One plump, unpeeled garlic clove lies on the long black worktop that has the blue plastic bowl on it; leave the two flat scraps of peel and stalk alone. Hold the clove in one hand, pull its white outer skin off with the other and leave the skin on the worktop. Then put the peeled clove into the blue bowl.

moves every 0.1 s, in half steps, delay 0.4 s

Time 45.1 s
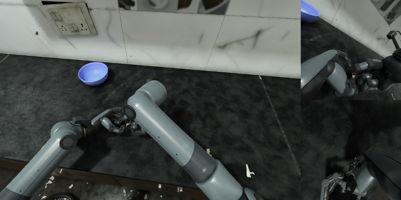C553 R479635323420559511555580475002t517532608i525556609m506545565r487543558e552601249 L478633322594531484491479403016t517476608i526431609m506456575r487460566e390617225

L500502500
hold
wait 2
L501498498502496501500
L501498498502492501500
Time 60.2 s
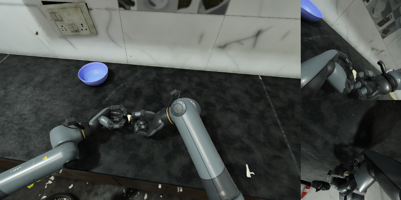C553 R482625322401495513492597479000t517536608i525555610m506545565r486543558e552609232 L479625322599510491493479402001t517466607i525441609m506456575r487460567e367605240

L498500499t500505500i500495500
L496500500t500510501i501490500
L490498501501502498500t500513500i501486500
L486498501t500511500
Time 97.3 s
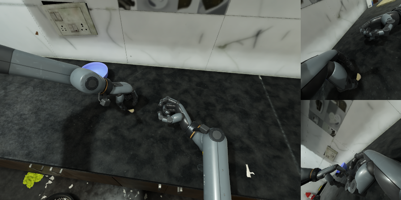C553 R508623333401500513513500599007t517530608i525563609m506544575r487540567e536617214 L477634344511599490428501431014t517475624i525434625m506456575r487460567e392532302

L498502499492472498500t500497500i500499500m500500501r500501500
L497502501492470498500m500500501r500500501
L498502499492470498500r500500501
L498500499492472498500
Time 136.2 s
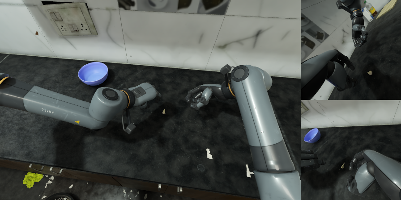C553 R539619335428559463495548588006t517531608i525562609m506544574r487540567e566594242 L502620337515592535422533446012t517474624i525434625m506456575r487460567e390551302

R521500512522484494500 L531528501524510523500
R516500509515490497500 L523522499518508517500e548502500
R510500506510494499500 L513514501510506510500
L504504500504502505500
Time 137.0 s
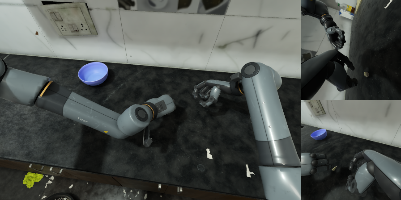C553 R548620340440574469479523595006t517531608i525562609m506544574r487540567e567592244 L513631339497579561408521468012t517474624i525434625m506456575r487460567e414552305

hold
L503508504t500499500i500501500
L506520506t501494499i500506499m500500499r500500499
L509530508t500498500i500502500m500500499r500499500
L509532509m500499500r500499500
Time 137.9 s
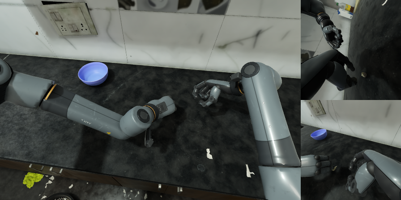C553 R548620340440574469480523595006t517531608i525562609m506544574r487540567e567592244 L515634340496579561408521468007t517470623i525437625m506456574r487460566e416555304

hold
hold
hold
L500502500t500498499i500503499m500500499
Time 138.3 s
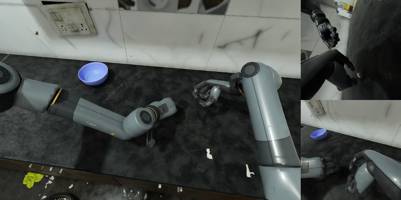C553 R548620340440574469480523595006t517531608i525562609m506544574r487540567e567592244 L516638341496579561408521468009t517472624i525436625m506456575r487460567e417558303

L500506500t500492498i499508498m500500498r500499498
L501510498t500497500i500503500m500500499r500499500e507502499
L501512498t501493499i500507498m500500498r500500499
L500512500t500503501i500496501m500500501r500500501
L498512499t500504501
L498510499r500500501
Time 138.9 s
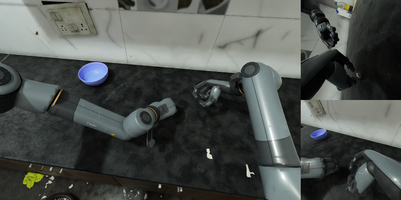C553 R548620340440574469480523595006t517531608i525562609m506544574r487540567e567592244 L516639341496579561408521468003t517467622i525441624m506456574r487460566e417559303

L500506500
L500502500
L500500500
hold
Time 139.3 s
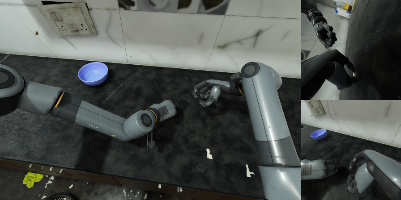C553 R548620340440574469480523595006t517531608i525562609m506544574r487540567e567592244 L516642341496579561408521468005t517469623i525438625m506456575r487459566e418560303

hold
Lt501501500
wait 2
Lt500496500i499504500
hold
Lt500496500i499505500
Lt500496500i499505500
Lt500496500i499505500
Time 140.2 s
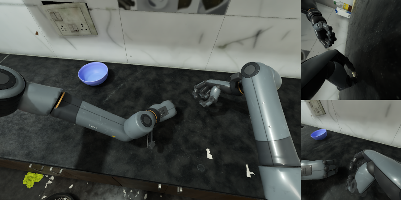C553 R548620340440574469480523595006t517531608i525562609m506544574r487540567e567592244 L516642341496579561408521468007t517470623i525438625m506456575r487460567e418561302

Lt500496500i499506500
Lt501500500i500502499
Lt501497499i500504498m500500498r500500498
Lm500500497r500500497
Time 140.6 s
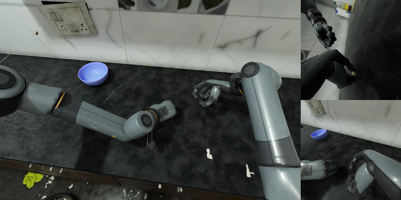C553 R548620340440574469480523595006t517531608i525562609m506544574r487540567e567592244 L516642341496579561408521468000t517465623i524444625m506456575r487460567e418561302

Lt501494499i500505499m500500497r500500497
Lm500500497r500500497
Lm500500497
L499500502
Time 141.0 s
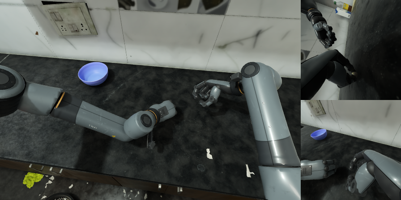C553 R548620340440574469480523595006t517531608i525562609m506544574r487540567e567592244 L516642341496579561408521468000t517464624i524446625m506456574r487460566e418561302

hold
hold
hold
hold
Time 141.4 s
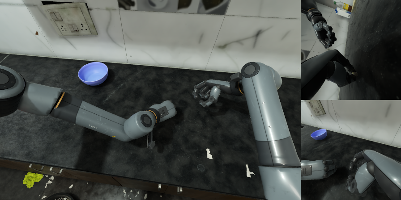C553 R548620340440574469480523595006t517531608i525562609m506544574r487540567e567592244 L516642341496579561408521468000t516463624i524446625m506456570r487459562e418561302

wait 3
L498498499500510500500
L497494498500518500500
L494490499500526500500
L492488498500532500500
L490490497500534500500
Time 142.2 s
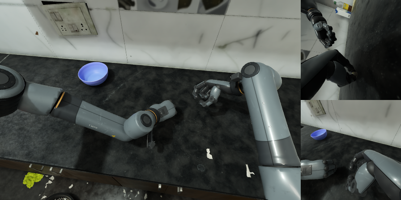C553 R548620340440574469480523595006t517531608i525562609m506544574r487540567e567592244 L516642341496579561408521468000t517463624i524446625m506456569r487460562e418561302

L491492495500534500500
L490494497500534500500
L488496498500534500500
L486498497498534499500
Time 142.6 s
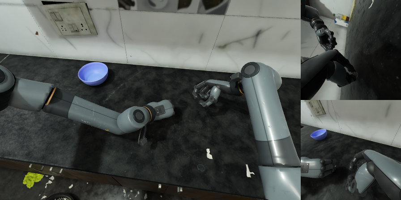C553 R548620340440574469480523595006t517531608i525562609m506544574r487540567e567592244 L515640341508579561403521485000t516463624i524446625m506456569r487460562e412559303

L485500498498534499500
L482502499500534500500
L480504498500534500500
L482504499500534500500e486554472
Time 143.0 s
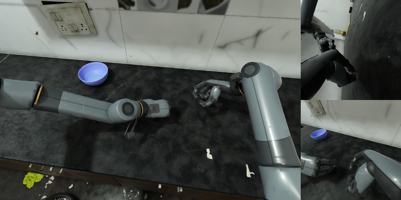C553 R548620340440574469480523595006t517531608i525562609m506544574r487540567e567592244 L514639339523579558403521510000t516463624i524446625m506456569r487460562e403562302

L483504497500534500500e496538479
L484504496500534500500e505524487
L484504496498534499500
L483506497497532501500
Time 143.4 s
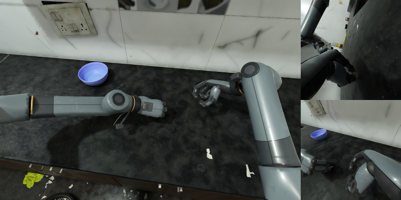C553 R548620340440574469480523595006t517531608i525562609m506544574r487540567e567592244 L511639339537579550409521535000t516463624i524446625m506456569r487460562e395576296

L485506498499532502500
L489502499500524500500
L494500499500514500500
L497500498500508500500
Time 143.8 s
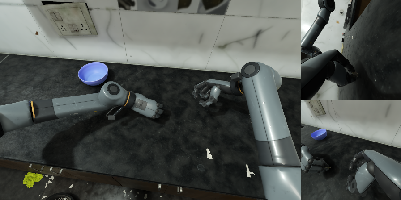C553 R548620340440574469480523595006t517531608i525562609m506544574r487540567e567592244 L508640338549578538421521557000t517463624i524446625m506456569r487460562e395582293

hold
hold
hold
hold
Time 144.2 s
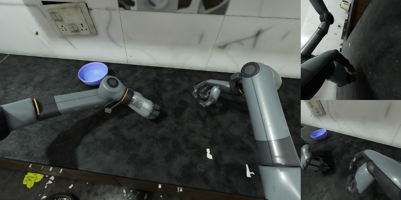C553 R548620340440574469480523595006t517531608i525562609m506544574r487540567e567592244 L505640337555579529432521571000t517463624i524446625m506456569r487460562e398582293

L500504500
L500506500
L500508500
L500506500
L500506500
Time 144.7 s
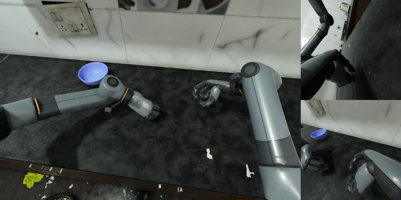C553 R548620340440574469480523595006t517531608i525562609m506544574r487540567e567592244 L505640337555578528434521572000t516463624i524446625m506456569r487460562e398582293

L500500500
hold
hold
hold
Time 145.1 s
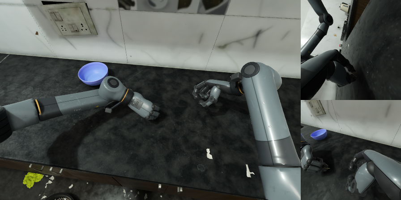C553 R548620340440574469480523595006t517531608i525562609m506544574r487540567e567592244 L505642337555578528434521572000t516463624i524446625m506456569r487460562e399582293

hold
hold
hold
L498502499i500505498m500500499r500499499
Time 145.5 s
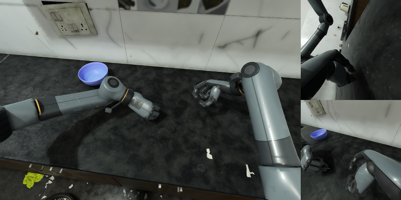C553 R548620340440574469480523595006t517531608i525562609m506544574r487540567e567592244 L505642337555579528433521572000t516463624i524446625m506456569r487460562e399582293

L497502498
L497502498i499506498
L497502498t501495499r500500499
L497504498m500500499
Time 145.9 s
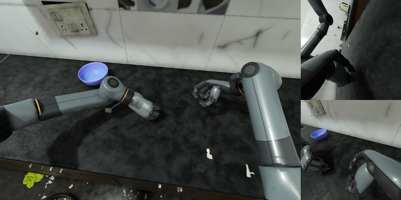C553 R548620340440574469480523595006t517531608i525562609m506544574r487540567e567592244 L505642337555579528433521572000t516463624i524446625m506456569r487459562e399582293

L495504497t502495498r500500499
hold
L496502500
hold
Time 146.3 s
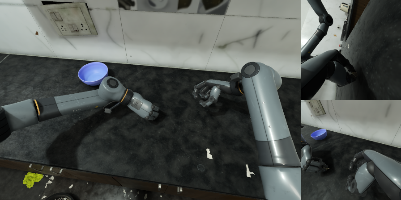C553 R548620340440574469480523595006t517531608i525562609m506544574r487540567e567592244 L505642336555578528434521572000t516462624i524447625m506456568r487459561e398582293

hold
hold
Lt502497500i500504499
Lt500499500i500501500
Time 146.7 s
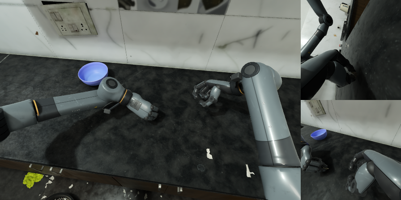C553 R548620340440574469480523595006t517531608i525562609m506544574r487540567e567592244 L504642336555578528433521572000t515462623i524446625m506456567r487459560e397583293

Lt500501500i500499500
Lt500502500i500499500
Lt500503500i500498500
Li500497500
